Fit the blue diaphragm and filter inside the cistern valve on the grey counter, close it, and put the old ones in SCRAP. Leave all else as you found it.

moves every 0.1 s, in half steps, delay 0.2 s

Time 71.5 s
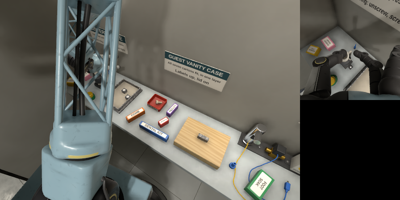C551 R414642432489566574599499516018t500479675i530623658m500520678r470624657e477504339

Rt500498501
hold
hold
R497494499499500498500t500498501
R490490499t500500501m500499500
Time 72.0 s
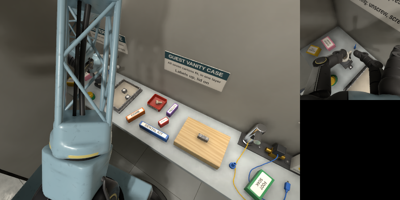C551 R414642432489566574599499516019t500478676i530623658m500520678r470624657e477504338

R479496496t500503499i500501499m500496499r500500501
R473506493t500508497i500498502m500489496r500494505
R479516496t500501499i500502498m500499500r500500499
R490520499
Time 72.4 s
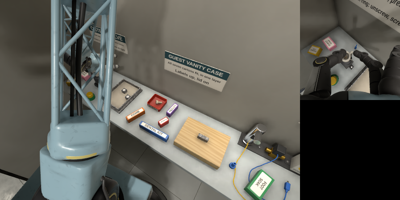C551 R411641432489567574599498516019t500478676i530623658m500519678r470625657e475503337

R497514499m500505502r500503497
hold
hold
Rr500503497
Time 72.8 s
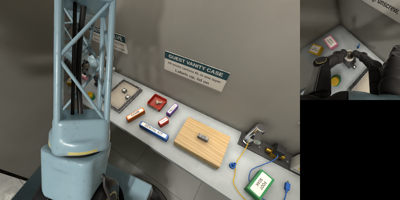C551 R408645431489567574599498516015t500479675i530623659m500518678r470619662e473506341

R503500501r500504496
Rr500505496
hold
R503500501
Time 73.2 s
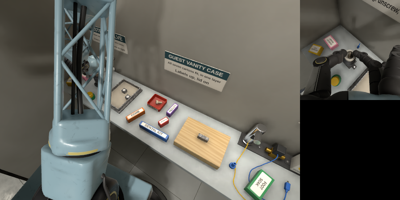C551 R408645431489567574599498516016t500479675i530623659m500518678r470616665e473506341

Rr500505496
Rr500505496
hold
hold
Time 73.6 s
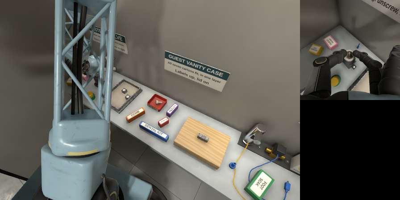C551 R409645431489567574599498516016t500479675i530623659m500518678r470621660e473506341

R498502501i500502498m500499500
R498504504t500503499i500500499m500494498r500500499
Rt500500501i500502498m500499500r500502498
Ri500504496m500502501r500504497
Rt500499501i500503497r500503497
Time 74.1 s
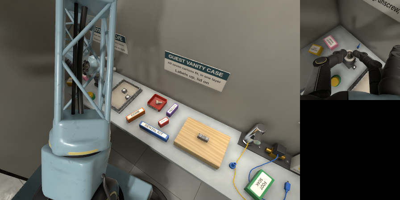C551 R408645432489567574599498516015t500479675i530622660m500517677r470622659e473506341

Ri500503497m500502501r500503497
hold
Ri500503497
hold
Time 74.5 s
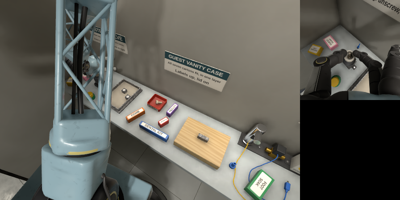C551 R408645432489567574599498516016t500479676i530619662m500518678r470624657e473506342

R499500498i500503497
Ri500503497
Ri500503497
hold
Ri500505496
hold
R501498502499500503500
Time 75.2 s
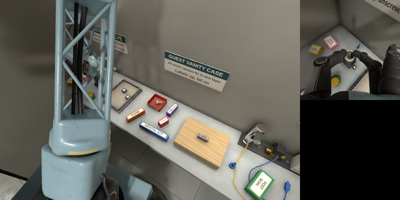C551 R408645432489567574599498516016t500479676i530616665m500519678r470624657e473506342

Rt500504500i500506494m500496500
R503500501500500500500t500505500m500494500
Rt500505500
Rt500505500m500494500
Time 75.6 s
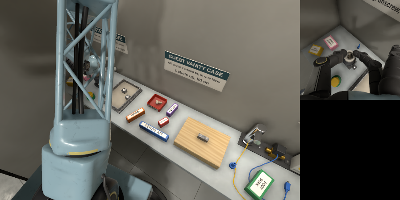C551 R408645432489567574599499516015t500479676i530621661m500518678r470624657e474506341

Rt500505500m500494500
Rt500505500m500494500
Rt500505498i500505496m500493497r500499501
Rt500513493i500502498m500480489r500494505
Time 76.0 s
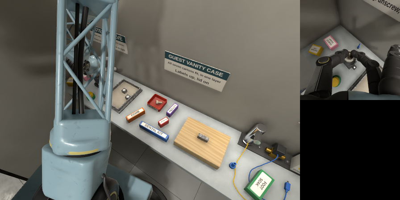C551 R408645432489567574599499516003t500485676i530619662m500511679r470625657e474506342

R500500500t500521489i500498502m500469481r500493506
Rt500522488i500493505m500467480r500492506
Rt500523489i500493506m500466480r500492506
Rt500527486i500493505m500461475r500492506
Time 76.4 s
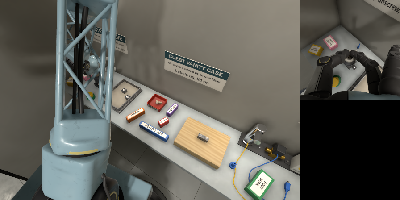C551 R408645432489567574599499516000t500487675i530619662m500509678r470620661e474506342

Rt500527485i500492505m500459473r500492505
R502496499t500527485i500492505m500459472r500492505
Ri500493504r500492505
Rt500525487i500493504m500462476r500492505
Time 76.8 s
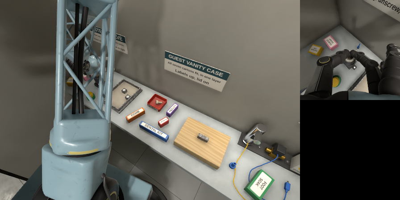C551 R408645432489567574599499516000t500488675i530610669m500509678r470611668e474506342

R500494500t500527485m500459472r500492505
Ri500495502r500493504
R499494498
R501492497i500497501
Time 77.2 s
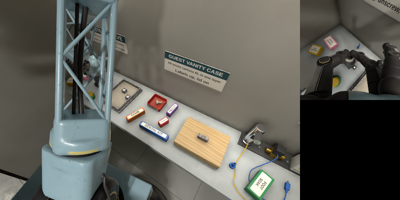C551 R408645432489567573599499516000t500488675i530601674m500509678r470601673e474506341

Ri500496502
R500490500
R500488500
R501484497
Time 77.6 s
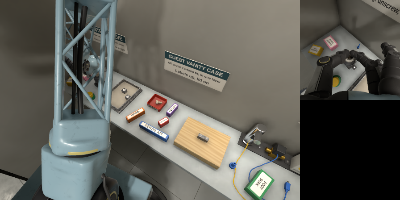C551 R408645432489567574599499516000t500488675i530597675m500509678r470597676e474506341

R500480496
R501478497
R501480497
R501482497
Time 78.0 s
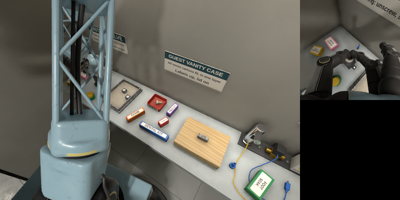C551 R408642432489567574599499516000t500488675i530595677m500509678r470597676e473504339

R501488497
hold
hold
R500482500t500525487m500461475r500499500
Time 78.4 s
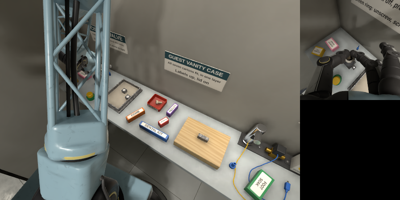C551 R408638432489567574599499516000t500488675i530594677m500509678r470597676e472501336

R502462499500502500500t500519491i500499500m500468482
R509458492500506500500t500514494m500475487r500498500
R522472487499510498500t500511496i500499500m500481491r500497501
R548488476499520498500t500505498i500498501m500489495r500496502
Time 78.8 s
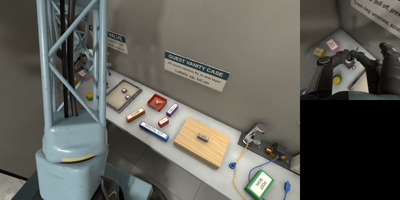C551 R409635432489567574599499515000t500488675i530594677m500509678r470596676e471498333

R571498463501532497500t500504499i500499500m500492497r500499501
R585508452501536497500t500504499i500503499m500493497r500503499
R590516449499538498500i500505498m500492496r500505498
R593522449498540497500t500505498m500491496
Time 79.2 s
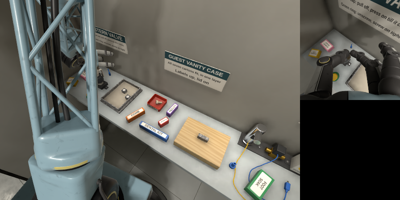C551 R419631427501567574600498500000t500487676i530592677m500510678r470593677e469493325

R593524449498540497500t500506498i500501499m500490496r500501499
R590526449498538497500t500506497i500499500r500499500e508504505
R593528449498538497500t500507497m500489495r500498500
R596528450498540497500t500506497
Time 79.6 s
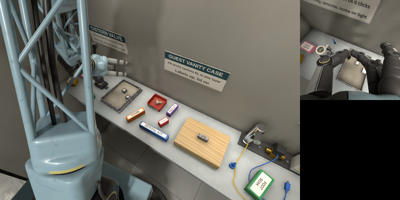C551 R439635416522567571596497473000t500486676i530597675m500510678r470597676e468491322

R593528449498540497500r500499500
R592528450498540497500i500499501
R594530451498540497500
R593534452499538498500
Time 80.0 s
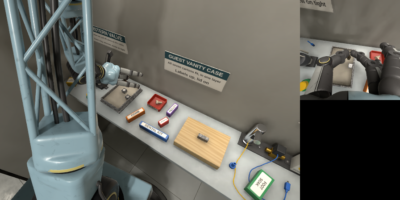C551 R459640405542567561585495447000t500487676i530595676m500510678r470595676e471492324

R591536453499538498500
R586540456496538498500
R574542461496536498500
R549542473499524498500e527534538
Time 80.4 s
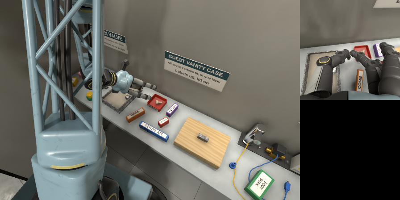C551 R480647394558567547566494426000t500487675i530595677m500510678r470595676e475496328

R525536487499512498500
R509522495
hold
hold
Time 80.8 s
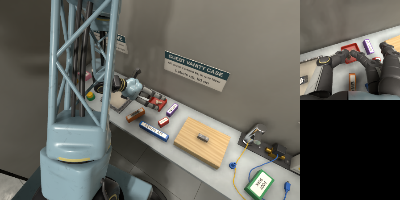C551 R492656388566567534552492415000t500487675i530595677m500510678r470595676e480502336

hold
R500512500
R501524497
R502530499
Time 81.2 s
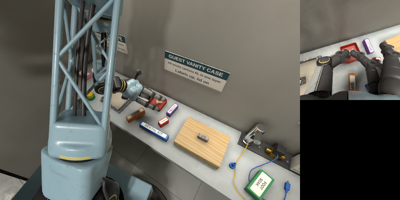C551 R492657387567567534551492415000t500487675i530595677m500510678r470595676e480503337

R502530499
R499532498
R500534500
R500528500
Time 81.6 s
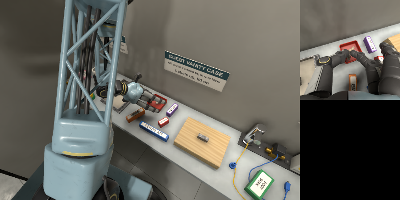C551 R492663387567567534552492415000t500487675i530595677m500510678r470595676e481508342

R500518500
hold
hold
R500502500
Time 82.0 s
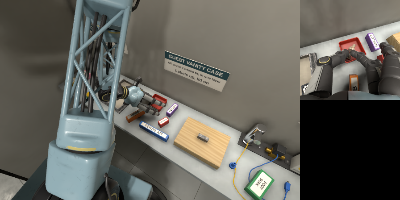C551 R492668387567566534552492415000t500487675i530595677m500510678r470595676e482513347

hold
hold
hold
hold
hold
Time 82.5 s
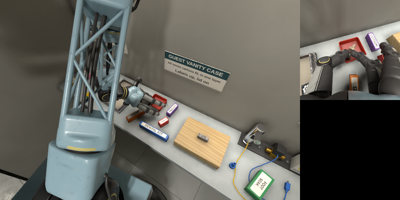C551 R492668387567566534552492415000t500487675i530595677m500510678r470595676e482513347

R500500500
hold
hold
hold
R500500500
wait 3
Rt500504499m500493497
R502502499t500501500m500498499
Rt500499500m500501500
hold
Rt500499500
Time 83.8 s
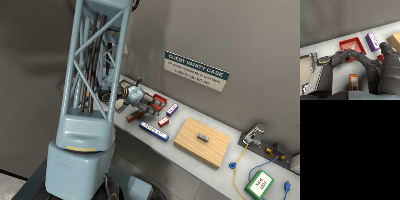C551 R492668387567566534552492415001t500486676i530595677m500510678r470595676e481513347

Rt500499500m500501500
Rt500496500i500502499m500504500r500502499
Rt500493500i500512493m500508500r500512494
Rt500494500i500519490m500506500r500520489
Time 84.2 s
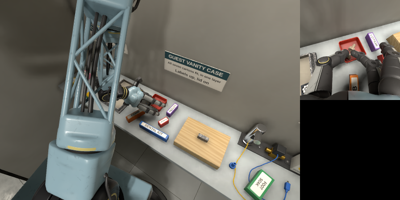C551 R492669387567567534552492415003t500485676i530595677m500512678r470595676e482514347

Rt500497500i500520488
Ri500516489r500515490
Ri500507495r500512491
Ri500506495r500509493
